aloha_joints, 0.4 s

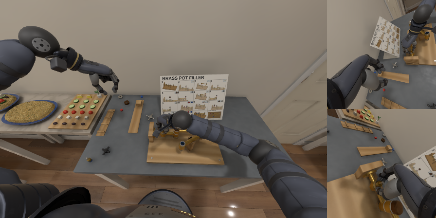R joints 54 19 -74 112 35 -76 41, 448 67 89, 0 0 -100, 74 68 0, 18, tips 16 30 124, 25 63 125, 7 63 125, -10 43 56, -22 42 51. L joints 100 79 -79 114 106 -71 -8, 461 301 322, 0 0 -100, -71 71 0, 22, tips 15 -28 125, 23 -65 126, 6 -65 125, -10 -40 66, -21 -39 59. Torso joints 760. Base. Camera 129 13 610, 67 11 -74, 16 -99 0
[1.741, 1.381, -1.378, 1.992, 1.844, -1.243, -0.144, 0.23, 0.015, -0.028, 0.125, 0.023, -0.065, 0.126, 0.006, -0.065, 0.125, -0.010, -0.040, 0.066, -0.021, -0.039, 0.059, 0.947, 0.333, -1.288, 1.948, 0.611, -1.324, 0.718, 0.19, 0.016, 0.030, 0.124, 0.025, 0.063, 0.125, 0.007, 0.063, 0.125, -0.010, 0.043, 0.056, -0.022, 0.042, 0.051, 0.760, 0.000, 0.000, 0.000]

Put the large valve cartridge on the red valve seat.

[1.741, 1.381, -1.378, 1.992, 1.844, -1.242, -0.145, 0.23, 0.016, -0.029, 0.124, 0.023, -0.065, 0.125, 0.006, -0.065, 0.125, -0.010, -0.040, 0.066, -0.021, -0.039, 0.059, 0.955, 0.331, -1.281, 1.957, 0.621, -1.338, 0.720, 0.18, 0.015, 0.030, 0.124, 0.024, 0.063, 0.125, 0.007, 0.064, 0.125, -0.010, 0.042, 0.058, -0.022, 0.042, 0.053, 0.760, 0.000, 0.000, 0.000]
